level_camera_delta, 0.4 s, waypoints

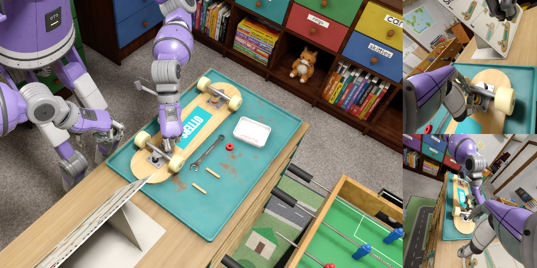R -198 789 566, 0 100 0, 92 0 40, 74, tips 15 2 124, 23 91 125, 6 91 125, -10 40 66. L -25 901 642, -1 100 0, -25 -1 97, 2, tips 18 -34 106, 19 -58 108, 7 -44 63, -10 -42 57. Base. Camera 967, 7 79 60, 100 -9 0

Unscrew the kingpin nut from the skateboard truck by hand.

R500500500500500500501t500500500i500500500m500500500r500500500 L499500503500392499499t501494497i501508496m500500500r500499499 B500500500
